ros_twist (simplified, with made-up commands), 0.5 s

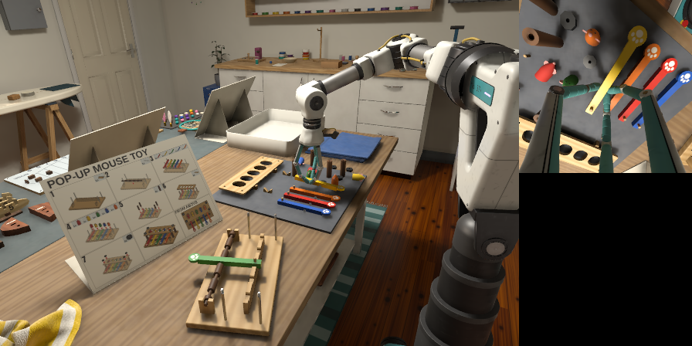R 410 -406 47, 0 0 -100, 25 97 0, 10, tips 0 -17 199, 4 7 198, -6 7 197. Base. Camera 313 690 612, 23 -87 -44, -97 -23 -4

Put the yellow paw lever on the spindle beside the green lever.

twist: {linear: {x: 0.059, y: 0.177, z: 0.065}, angular: {x: -0.01, y: -0.03, z: 1.48}}
gripper: {position: 0.000}
thumb: {thumb_x: 0.000, thumb_y: 0.000, thumb_z: 0.000}
index: {index_x: 0.000, index_y: 0.000, index_z: 0.000}
middle: {middle_x: 0.000, middle_y: 0.000, middle_z: 0.000}
cmd_vel: {linear: {x: 0.000, y: 0.000}, angular: {z: 0.000}}
